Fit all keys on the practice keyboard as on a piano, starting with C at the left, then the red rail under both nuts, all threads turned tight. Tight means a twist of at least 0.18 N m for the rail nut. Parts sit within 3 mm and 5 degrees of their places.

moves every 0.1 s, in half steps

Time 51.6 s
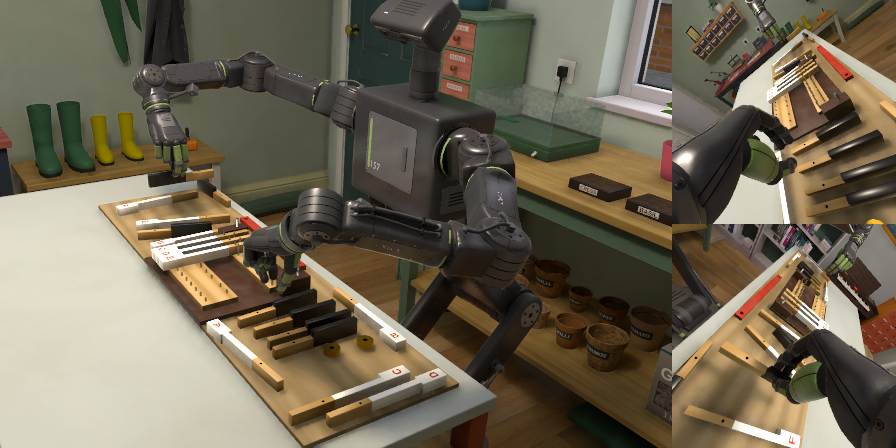C523 R413641645501600499556499417007t515536625i523558625m506558626r490543556l478542551e448597717 L481641514489598516561519423019t515470624i524436626m506436626r490460566l479461560e566616504

R549498396
R551502394
R551502394497500498500e468468430
R552504392e468466420
R552502392e469466411 L501502503
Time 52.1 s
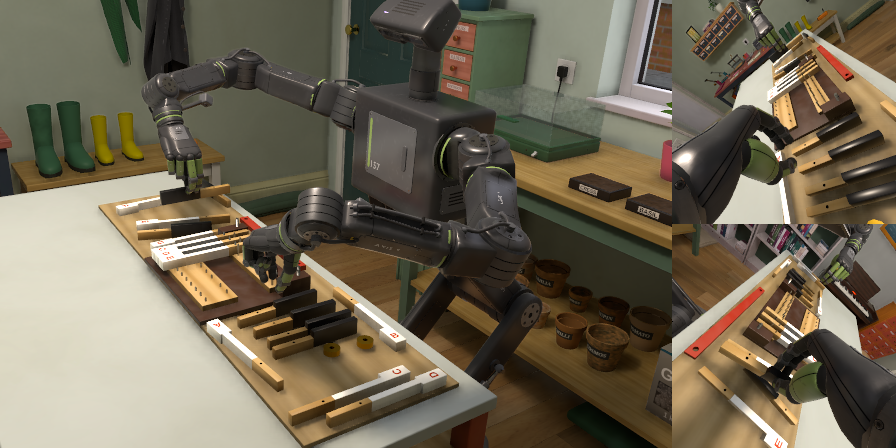C523 R426640619502600499556498417007t515536625i523558625m506558626r490543556l478542551e442592705 L481640514489598516561520423019t515470624i524436626m506436626r490460566l479461560e566615504

R552502395e471468400
R551502397e476468394
R547510403496500499500e480472392
R540518416e485478398
R524528451
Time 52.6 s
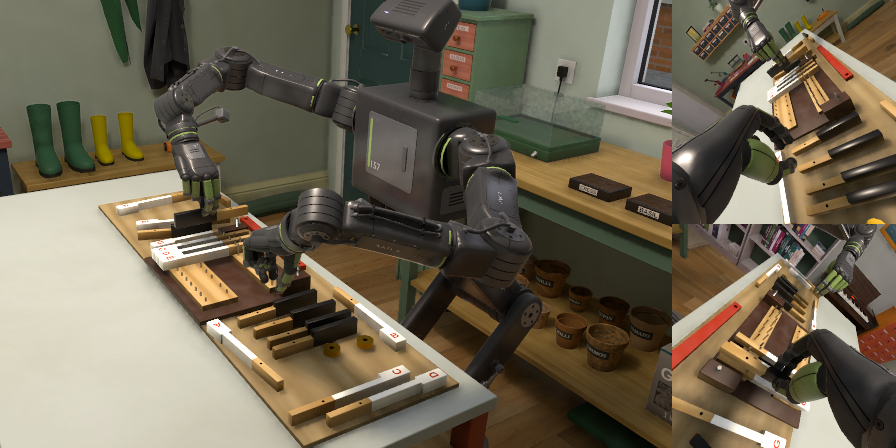C523 R440642589503600498556497417007t515536625i523558625m506558626r490543556l478542551e437589686 L481641514489598516561520423019t515470624i524436626m506436626r490460566l479461560e566615504

R510536482498502499500
R500526500
hold
hold
hold
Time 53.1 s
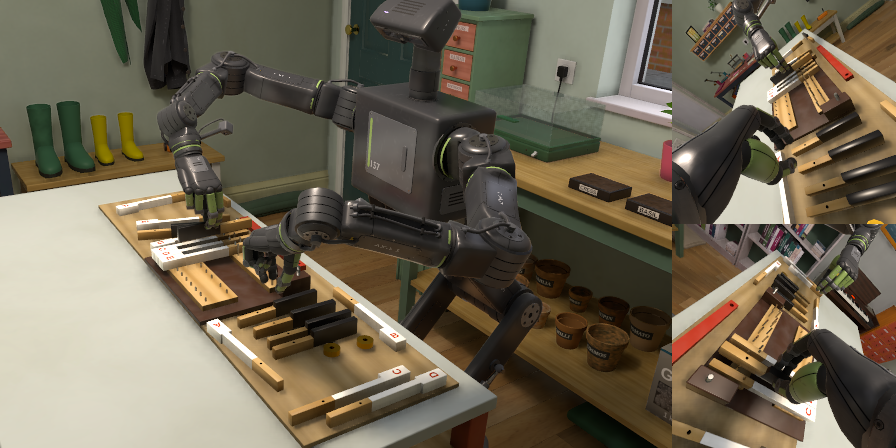C523 R442647586503600497555496417007t515536625i523558625m506558626r490543556l478542551e436591684 L481641514489598516561519423019t515470624i524436626m506436626r490460566l479461560e566615504

R498506503499498502500
R499510504499498504500
R499510504
R498508503
R498510503
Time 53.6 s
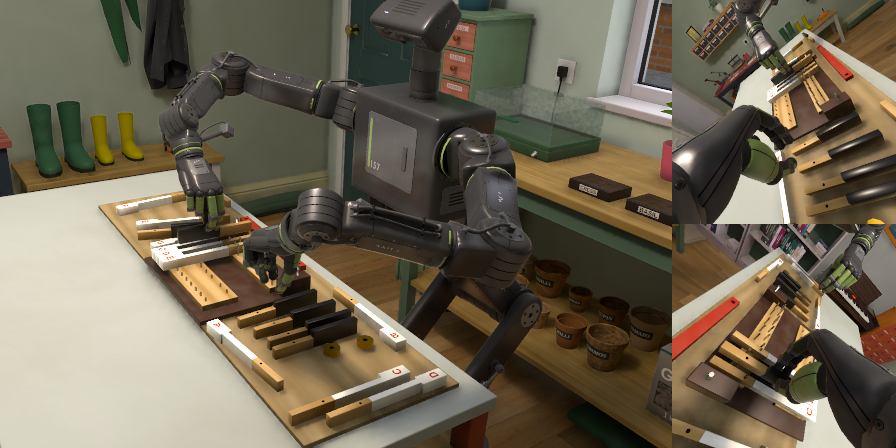C523 R442648586501600497556497417007t515536625i523558625m506558626r490543556l478542551e436591684 L481641514489598516561520423019t515470624i524436626m506436626r490460566l479461560e566615504

R499508502
R499508502
R498508503
Rt501516495i499493498
hold
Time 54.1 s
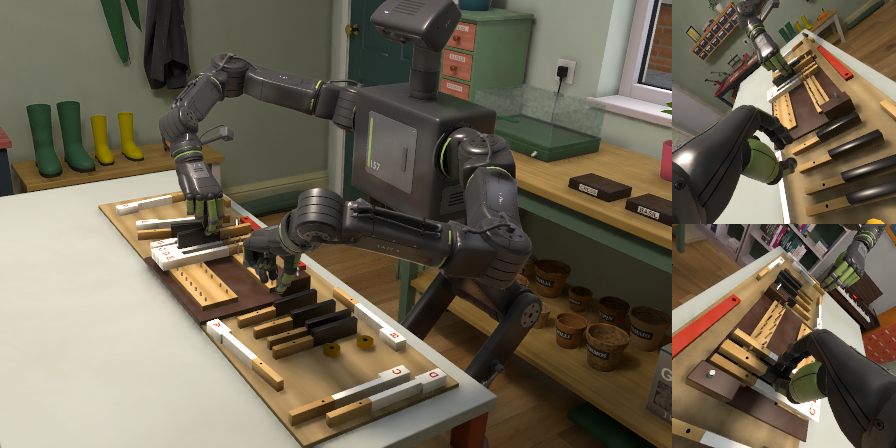C523 R441650586501600497556497417007t515536625i523558625m506558626r490543556l478542551e436592684 L481641514489598516561520423019t515470624i524436626m506436626r490460566l479461560e566615504

hold
hold
hold
R499502504
hold
hold
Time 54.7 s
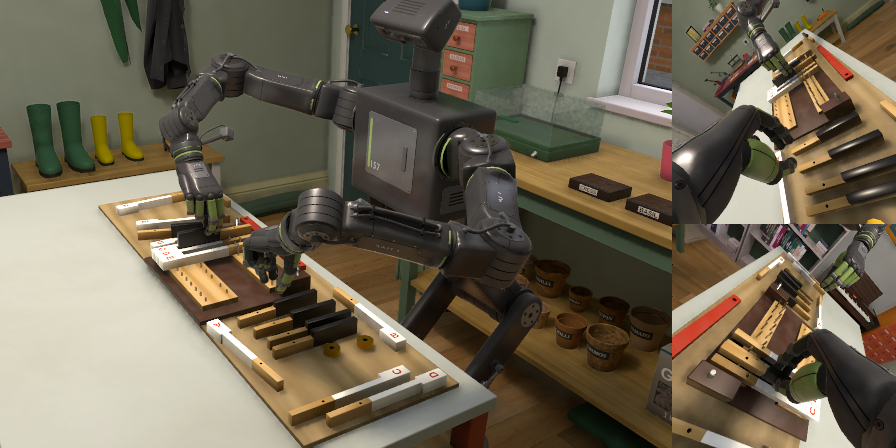C523 R442650587501600497556497417007t515536625i524558626m506558626r490543556l478542551e436592684 L481641514489598516561520423019t515470624i524436626m506436626r490460566l479461560e566615504

hold
R499506502501498498500
R500510500502498497500
R500514500
R501516503501500498500
R499518504
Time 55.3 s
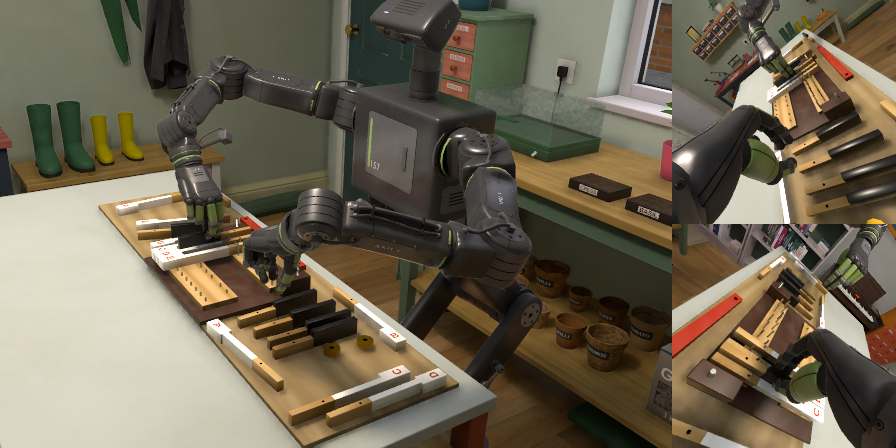C523 R442652586503600499556497417007t515536625i524558626m506558626r490543556l478542551e435593683 L481641514489598516561520423019t515470624i524436626m506436626r490460566l479461560e566615504

R498518503
R499512502
hold
hold
Rt501508498i500496499m500496498 L511502488503500502500
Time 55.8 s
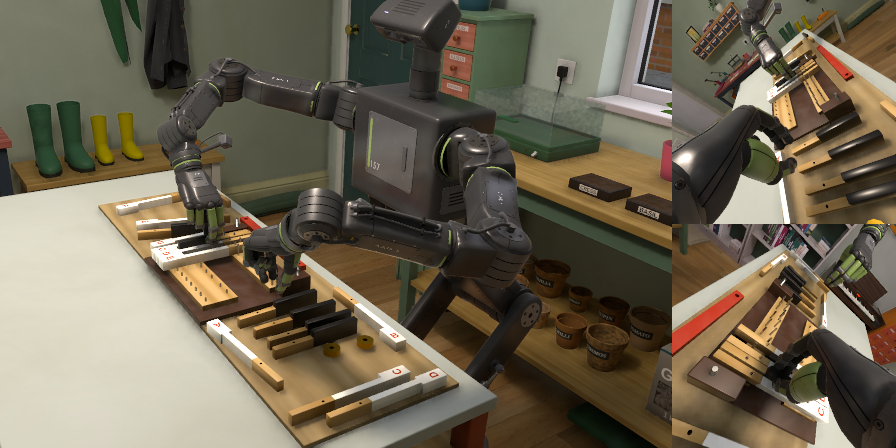C523 R442654586503600499556497417007t515536625i524558626m506558626r490543556l478542551e435594682 L481641514489598516561520423019t515470624i524436626m506436626r490460566l479461560e566615504

Rt501500500i500501500m500499500 L519502476507500505500
R501502503t500498500i500502500m500502500 L515502481505500503500
R499496504t500496500i500504500m500504500e500478464 L505502496
R497474505t500497500i500504500m500504500e502470465
R494452508498506499500t500501500i499500500m500501500e505460475
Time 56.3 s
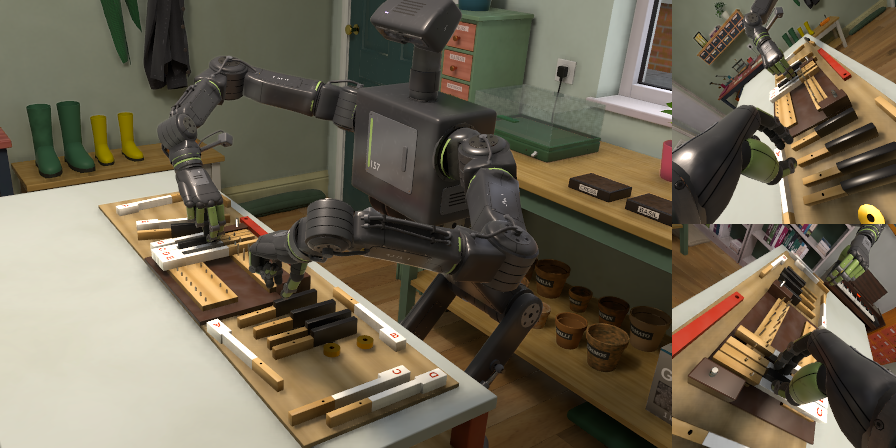C523 R442652586503600499556497417015t515532625i524562626m507562626r490543556l478542551e435593683 L484641510487597520561524424019t515470624i524436626m506436626r490460566l479461560e568616504

R482452529498532499500t500497500i500503500m500503500r500499502l500499501e512452511
R467468552500560500500t500498499m500502499r500498506l500498505e519450540
R459484564500574500500i500502499r500498504l500498504e527446550
R458496566499576497500r500498506l501499506e527452542
R458500566499576497500r500499505e522478539
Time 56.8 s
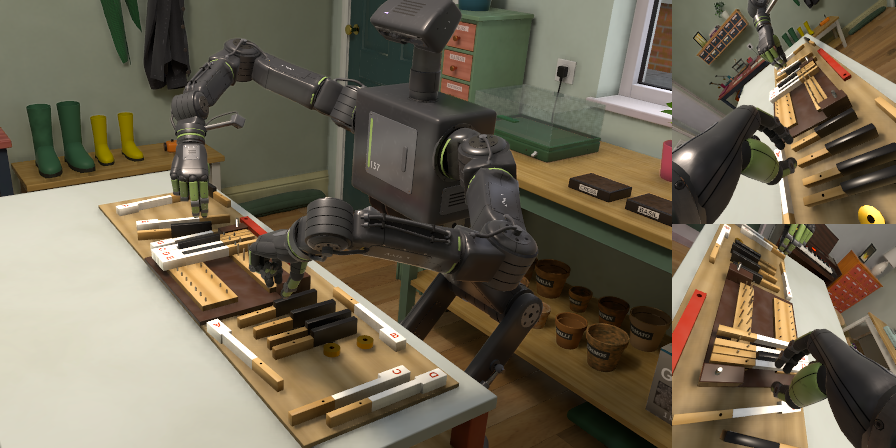C523 R435645597502600498515497401019t515530624i524564625m507564625r490541560l478540555e442585701 L484641510487597519560523424019t515470624i524436626m506436626r490460566l479461560e568616504

R457500563499576497500r500499505l501500504e515498535
R457500563501576498500t500505499i500498500m500498499r500500502l500500501e512500525
R456500564501576498500t500502500m500498500r500500501l500500501e509498516
R456500564500578500500t500504500i500499500m500498500
R456500564500578500500t500498501i500501501m500501501
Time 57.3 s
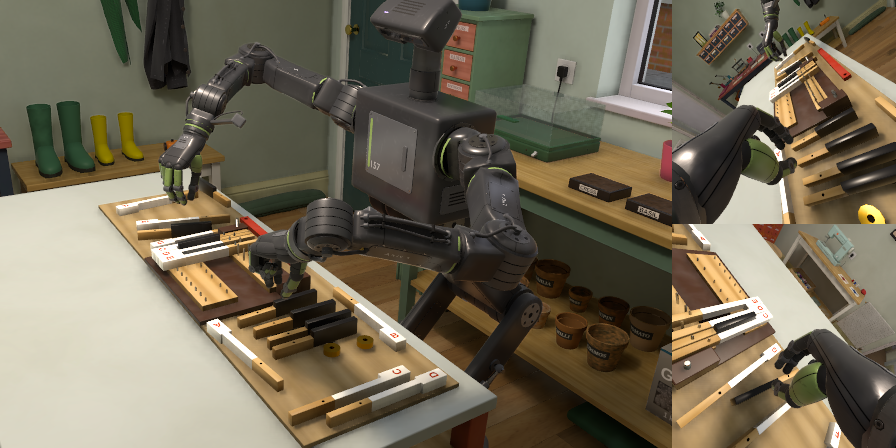C523 R423645615501600496441498419014t515533624i524562625m506562625r490540566l479539559e449591717 L484641510487597520561523424019t515470624i524436626m506436626r490460566l479461560e568616504

R456500564501578498500t500504499i500498499m500498499
R456500564501578498500t500499500i500499500m500500501
R458502566503576499500e485468465
R458502566504576498500m500501501e481462458
R456500564504578498500e475464451
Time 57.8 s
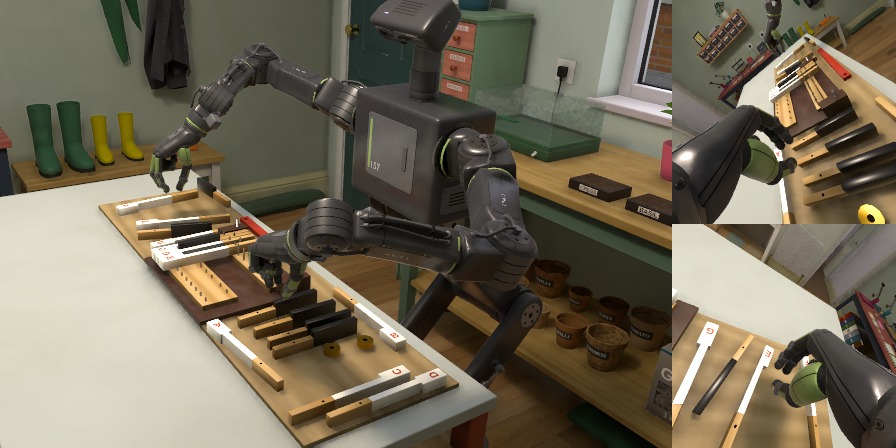C523 R412645632500600497403499478014t515532624i524562625m507562626r490540566l479539559e451592720 L484641510487597519561523424019t515470624i524436626m506436626r490460566l479461560e568617504

R456502564504578498500e470476448
R459504564504578498500
R459504564502578497500
R459502564501576498500
R460506562504574498500
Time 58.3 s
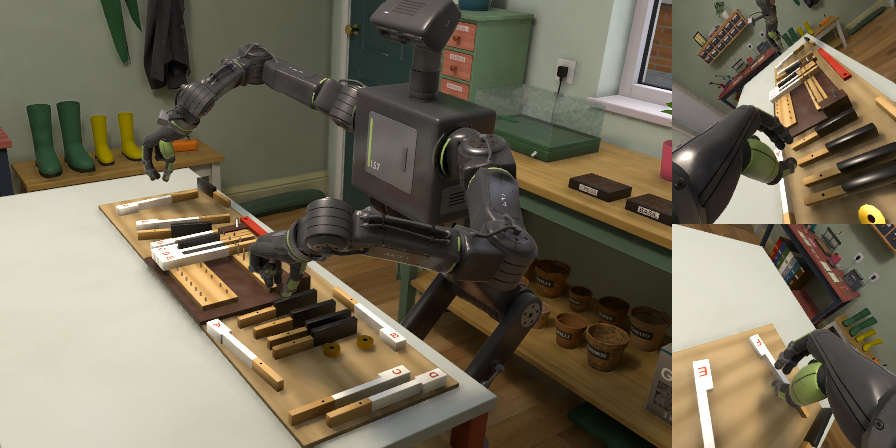C523 R402645647500600499409500542015t515532624i524562625m507562626r490540566l479539559e447591715 L484641510487597519561523424019t515470624i524436626m506436626r490460566l479461560e568616504

R463532554504568498500e471476439
R470560545503556499500
R481564528501534498500
R492550512500512500500
R499528504500502500500
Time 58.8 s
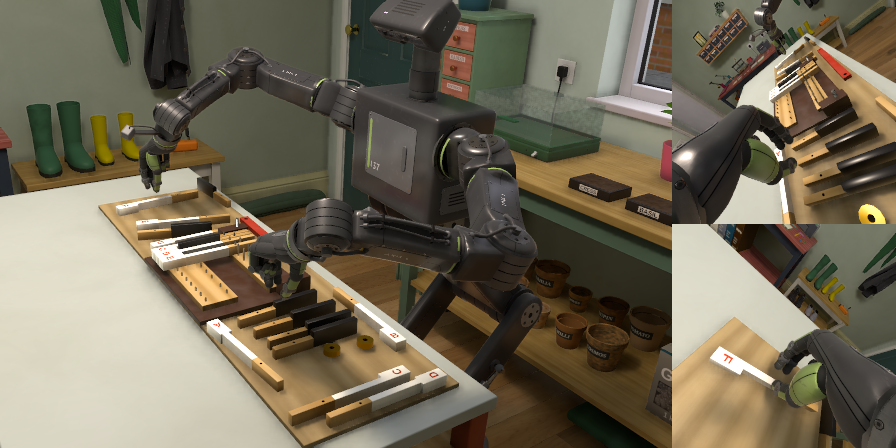C523 R394655658501600501439500579015t515532624i524562625m507562626r490540566l479539559e443592708 L484641510487597519561523424019t515470624i524436626m506436626r490460566l479461560e568616504

hold
R499504502
hold
hold
R499502502
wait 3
L501500506
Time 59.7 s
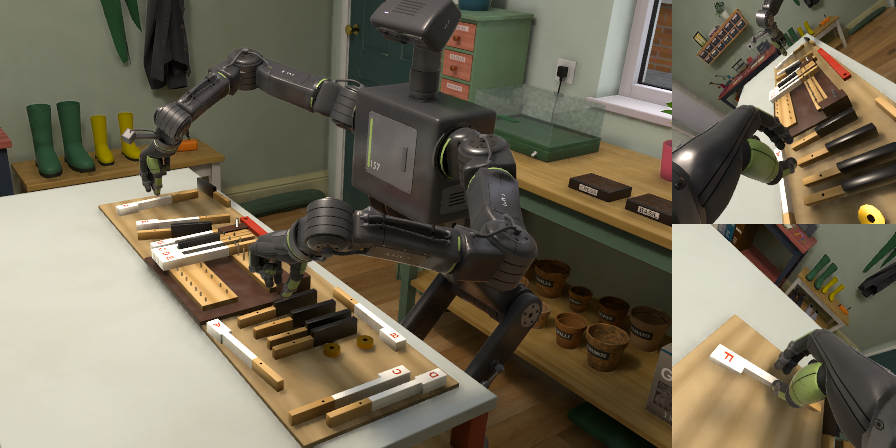C523 R395657659501600501439499579015t515532624i524562625m507562626r490540566l479539559e443593708 L484641510487597519561523424019t515470624i524436626m506436626r490460566l479461560e568616504

hold
hold
hold
R499512502
R499520502499500502500
R499526502
